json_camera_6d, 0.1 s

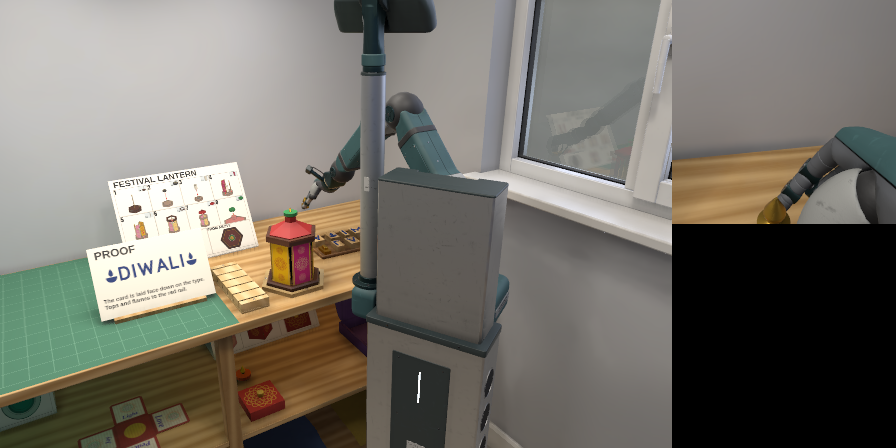R -102 -70 1786, -57 72 38, 8 -42 91, 10, tips 16 29 124, 15 64 125, 6 45 62. Base. Camera 729, -1 -93 -37
{"arm": {"position": [-0.102, -0.070, 1.786], "rotation": [-0.815, -0.550, -0.183, 0.078, -0.417, 0.905], "gripper": 0.010, "thumb": [0.016, 0.029, 0.124], "index": [0.015, 0.064, 0.125], "middle": [0.006, 0.045, 0.062]}, "base": [0.000, 0.000, 0.000]}

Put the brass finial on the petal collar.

{"arm": {"position": [-0.118, -0.073, 1.729], "rotation": [-0.817, -0.531, -0.224, 0.018, -0.411, 0.911], "gripper": 0.000, "thumb": [0.017, 0.039, 0.121], "index": [0.017, 0.055, 0.123], "middle": [0.006, 0.045, 0.062]}, "base": [0.000, 0.000, 0.000]}
